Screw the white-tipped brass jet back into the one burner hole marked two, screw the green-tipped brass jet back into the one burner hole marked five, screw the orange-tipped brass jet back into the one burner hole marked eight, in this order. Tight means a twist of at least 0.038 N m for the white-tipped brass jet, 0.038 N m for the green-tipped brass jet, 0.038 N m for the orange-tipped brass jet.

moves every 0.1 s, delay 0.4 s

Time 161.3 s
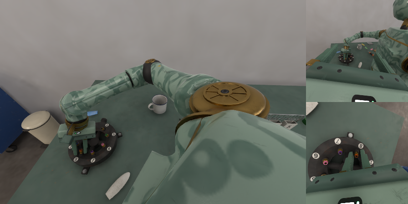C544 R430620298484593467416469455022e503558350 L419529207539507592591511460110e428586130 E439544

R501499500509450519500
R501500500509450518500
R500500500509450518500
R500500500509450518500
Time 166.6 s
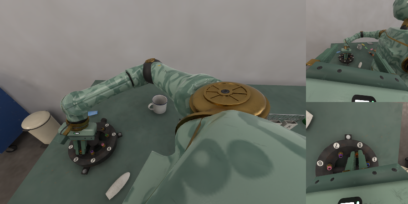C544 R430620298484593467402481494010e503557350 L419529207539507592591511460110e428586130 E439544

hold
hold
hold
R500500500504479508500
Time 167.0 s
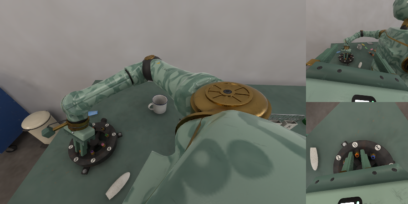C544 R430620298484593467412502548022e502554350 L419529207539507592591511460110e428586130 E439544

R500500500507458515500
R500500500509450518500
R500500500509450519500
R501500499509450519500
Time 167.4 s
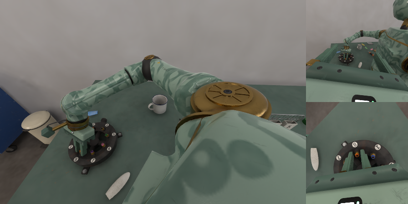C544 R430620298484593467411501545022e502554350 L419529207539507592591511460110e428586130 E439544

R501499500509450519500
R500499500509450519500
R500500500510450518500
R500500500510450518500
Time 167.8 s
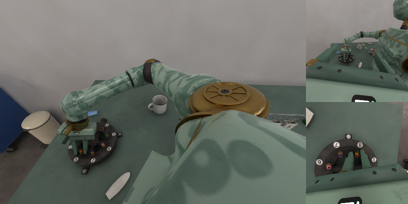C544 R430620298484593467407474473022e503557350 L419529207539507592591511460110e428586130 E439544

R500500500509450519500
R501500500509450518500
R501499500509450518500
R500499499509450519500
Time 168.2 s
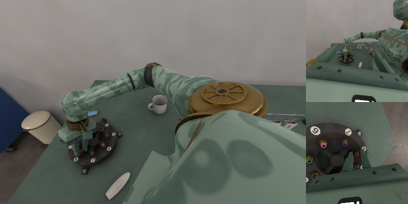C544 R430620298484593467460463416022e504561349 L419529207539507592591511460110e428586130 E439544

R500500499509450519500
R500500500510450519500
R500500500510450519500
R500500500509450518500
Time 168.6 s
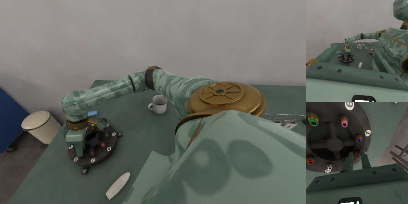C544 R430620298484593467537474411022e504564349 L419529207539507592591511460110e428586130 E439544

R500499500509450518500
R501500500509450519500
R501500500509450519500
R500500500510450519500
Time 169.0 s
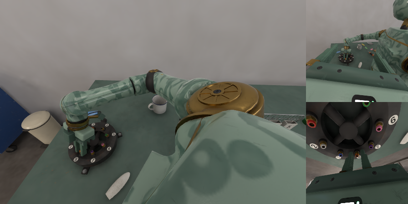C544 R430620298484593467592502460022e505567348 L419529207539507592591511460110e428586130 E439544

R500500500510450519500
R500499499509450518500
R501500499509450518500
R500499500509450519500
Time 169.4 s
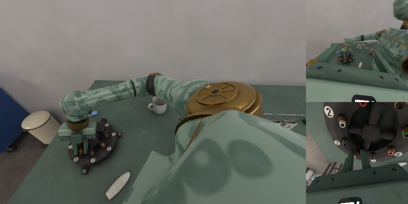C544 R430620298484593466590528534022e505570347 L419529207539507592591511460110e428586130 E439544

R500500500509453518500
R500499500505470511500
hold
hold
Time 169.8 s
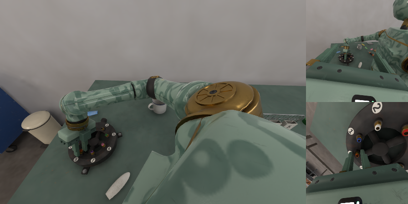C544 R430620298484593467533537587022e506573345 L419529207539507592591511460110e428586130 E439544

R500500500500500500487
hold
hold
R501500500500501500496
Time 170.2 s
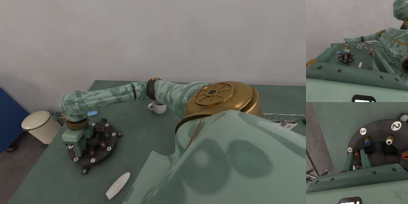C544 R430620298484593467495533594022e506574344 L419529207539507592591511460110e428586130 E439544

hold
hold
hold
hold
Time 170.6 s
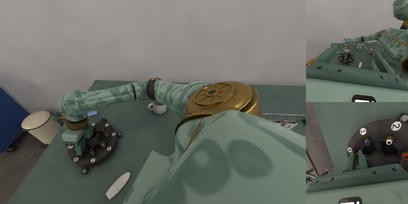C544 R430620298484593467495533594011e506574344 L419529207539507592591511460110e428586130 E439544

R500500500497520492500
R500500500493541485500
R500500500491550482500
R500500500491550482500
R500500499491550481500
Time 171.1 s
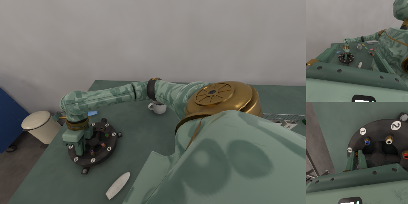C544 R430620298484593467499534594010e506574345 L419529207539507592591511460110e428586130 E439544

R500500499491550481500
R500499499491550482500
R500499499491550482500
R500499499490551482500
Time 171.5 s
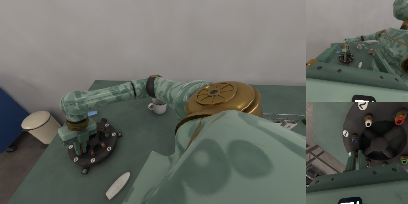C544 R430620298484593467569535564010e505572346 L419529207539507592591511460110e428586130 E439544

R500499499490551482500
R500499499491550482500
R500499499490550481500
R500499499490550482500
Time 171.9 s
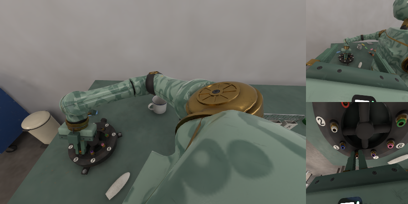C544 R430620298484593467599515494010e505569347 L419529207539507592591511460110e428586130 E439544

R500499499491550482500
R500499499491550482500
R500499500490550482500
R500499500490550482500
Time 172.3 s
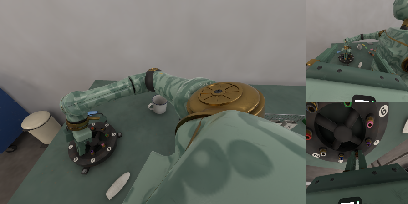C544 R430620298484593467568486428010e505566348 L419529207539507592591511460110e428586130 E439544

R500499500490550482500
R500499500491551482500
R500499500491551481500
R500499500490550482500
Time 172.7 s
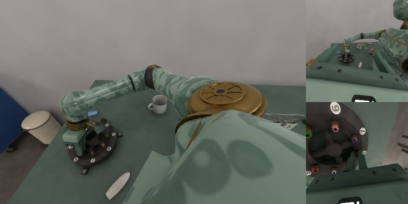C544 R430620298484593467496466406010e504563349 L419529207539507592591511460110e428586130 E439544

R500499500490550482500
R500499500491550482500
R500499500491550482500
R500499500491550482500
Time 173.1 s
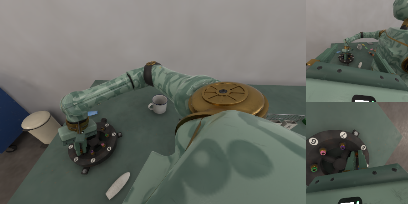C544 R430620298484593467425467442010e503560349 L419529207539507592591511460110e428586130 E439544

R501499500491547483512
R501499500494530489500
hold
hold
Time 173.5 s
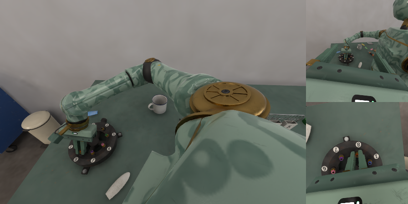C544 R430620298484593467402488513010e503557350 L419529207539507592591511460110e428586130 E439544

hold
hold
R500500500504480508500
R500500500508459515500
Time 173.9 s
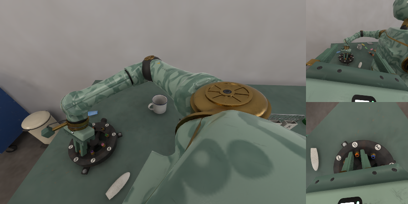C544 R430620298484593467412502548022e502555350 L419529207539507592591511460110e428586130 E439544

R500500500509450518500
R500499500509450519500
R501500500509450519500
R501500500509450518500
R500500500509450518500
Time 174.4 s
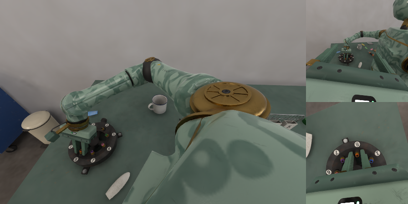C544 R430620298484593467401487510022e502556350 L419529207539507592591511460110e428586130 E439544

R500500500510450519500
R500499500510449519500
R501499500509449518500
R500500500509450518500e500503499
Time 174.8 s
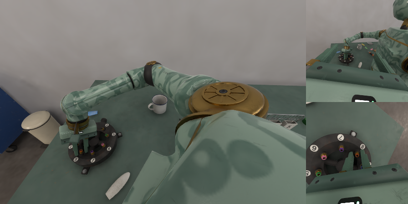C544 R430620298484593467428466440022e503560350 L419529207539507592591511460110e428586130 E439544

R500500499509450519500
R500499499509450519500
R501500500509450518500
R500500500510450518500
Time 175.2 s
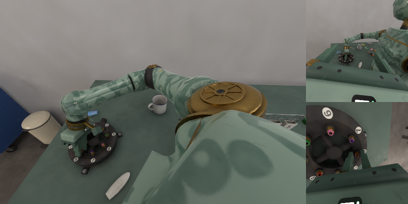C544 R430620298484593467499466406022e504563349 L419529207539507592591511460110e428586130 E439544

R500500499510450519500
R500500499509450519500
R501500500509450518500
R500499501509450519500
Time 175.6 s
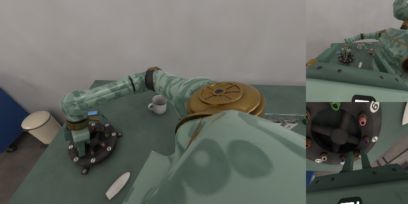C544 R430620298484593466570487430022e504565348 L419529207539507592591511460110e428586130 E439544

R500500500509450519500
R500500500509450519500
R501500500509450518500
R501499500510450518500
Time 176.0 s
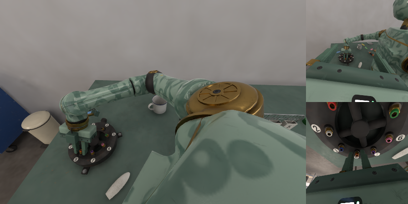C544 R430620298484593467599516497022e505568347 L419529207539507592591511460110e428586130 E439544

R500499500509450519500
R500500499509450519500
R500500500508453518500
R500500500505470511500
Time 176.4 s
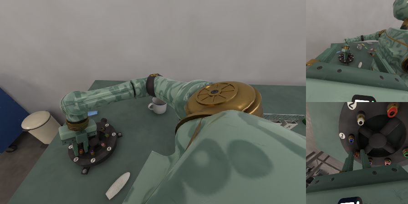C544 R430620298484593467566535566022e505571346 L419529207539507592591511460110e428586130 E439544

R500499500
hold
R501500500501500500487
hold
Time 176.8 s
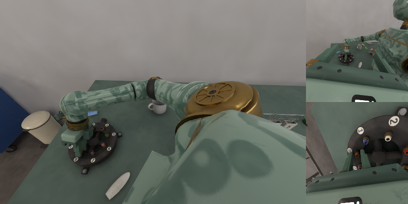C544 R430620298484593466499534594022e506574345 L419529207539507592591511460110e428586130 E439544

hold
R500499500499501500497
hold
R500499500500500500500
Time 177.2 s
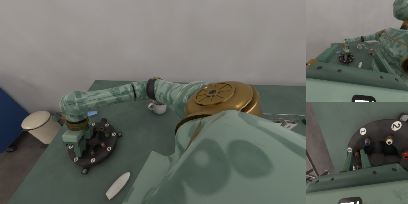C544 R430620298484593467494532594011e506574345 L419529207539507592591511460110e428586130 E439544

hold
hold
R500499500496521493500
R500499500493542485500
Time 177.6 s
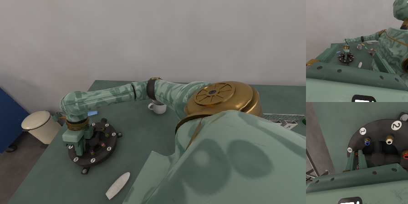C544 R430620298484593467495533594010e506574345 L419529207539507592591511460110e428586130 E439544

R500499500491550482500
R500499500491550482500
R500499500491550482500
R500499500491550481500
R500499500490550481500
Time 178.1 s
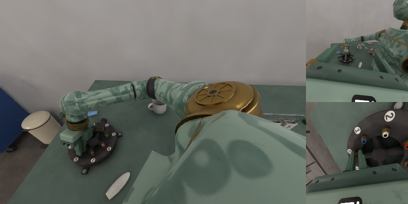C544 R430620298484593467526536589010e505573345 L419529207539507592591511460110e428586130 E439544

R500499500491550482500
R500499500491550482500
R500499500491550482500
R500499500491551482500
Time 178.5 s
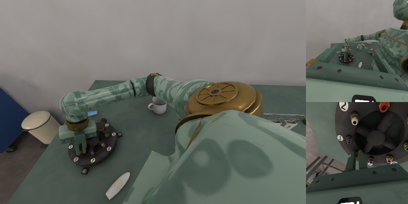C544 R430620298484593467587529540010e505570346 L419529207539507592591511460110e428586130 E439544

R500499500491551482500
R500499500491550482500
R500499500490550481500
R500499500490550482500
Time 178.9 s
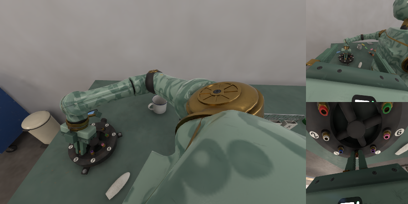C544 R430620298484593467594504467010e505567348 L419529207539507592591511460110e428586130 E439544

R500499500491550482500
R500499500491550482500
R500499500490550482500
R500499500490550482500
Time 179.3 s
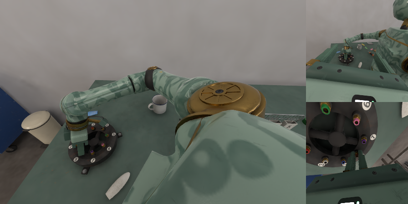C544 R430620298484593467543476413010e504564348 L419529207539507592591511460110e428586130 E439544

R500499500491551481500
R500499500491550481500
R500499500490550482500
R500499500491550482500
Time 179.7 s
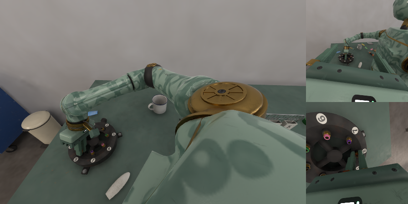C544 R430620298484593467467463413010e504561349 L419529207539507592591511460110e428586130 E439544

R500499500491550482500
R501499500491550482500
R501499500491547483512
R501499500494530489500
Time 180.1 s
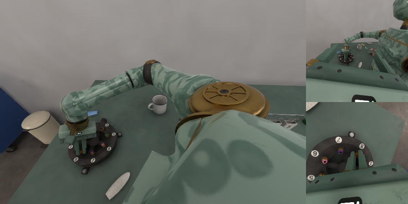C544 R430620298484593467410473467010e503558350 L419529207539507592591511460110e428586130 E439544

hold
hold
R500499500500500500500
hold
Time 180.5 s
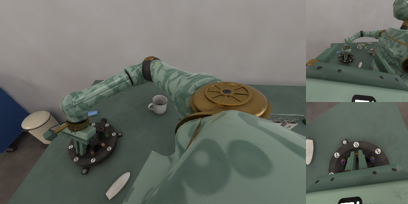C544 R430620298484593467408498539012e502555350 L419529207539507592591511460110e428586130 E439544

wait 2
R501500500504480507500
R501500500508461515500
R500500499509453518500
R500500500509453517500
